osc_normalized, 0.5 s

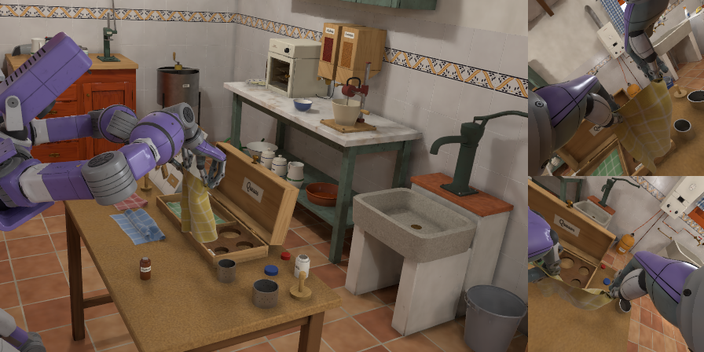R 555 -247 316, 0 6 -100, 100 -4 -1, 0, tips 15 44 124, 21 53 126, 4 49 125, -13 47 122. L 535 -129 314, 43 -8 -90, -88 21 -43, 0, tips 15 -40 125, 21 -49 125, 6 -47 125, -13 -47 122. Base. Camera -39 -1528 877, 48 80 -35, 87 -49 8

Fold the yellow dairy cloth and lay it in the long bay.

[-0.055, 0.064, -0.093, 0.193, -0.008, 0.030, 1.00, 0.000, 0.000, 0.000, 0.000, 0.000, 0.000, 0.000, 0.000, 0.000, 0.000, 0.000, 0.000, -0.012, 0.063, 0.111, 0.344, 0.065, -0.140, 1.00, 0.000, 0.000, 0.000, 0.000, 0.000, 0.000, 0.000, 0.000, 0.000, 0.000, 0.000, 0.000, 0.000, 0.000, 0.000]
